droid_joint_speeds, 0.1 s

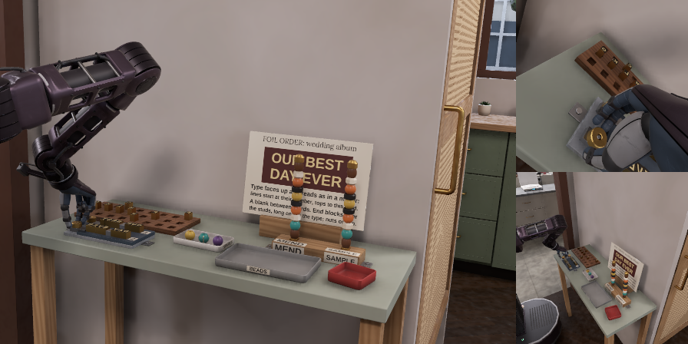R joints 106 11 -138 132 -146 67 -47, 389 -3 32, -1 -1 -100, 99 16 -1, 27, tips 13 19 104, 20 59 106, 5 59 105, -8 34 55, -18 33 50. Torso joints 641. Base. Camera -551 -1042 462, 84 49 -21, 51 -86 5

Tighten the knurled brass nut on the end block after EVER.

[-0.18, 0.93, 0.19, -0.31, -0.26, -1.78, -2.57, 0.67, 0.000, 0.000, 0.000, 0.000, 0.000, 0.000, 0.000, 0.000, 0.000, 0.000, 0.000, 0.000, 0.000, 0.000, 0.000, -0.005, 0.000, 0.000, 0.00]
